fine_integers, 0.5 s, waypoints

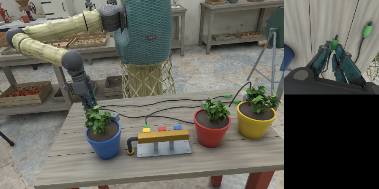R 541 -384 80, 8 12 -99, -95 30 -4, 14. Camera 1330 -245 588, -84 12 -52, 19 98 -8
54137,-38391,8036,-17779,24197,799,1438

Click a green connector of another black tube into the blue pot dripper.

58201,-35556,13454,-13107,20480,3558,34
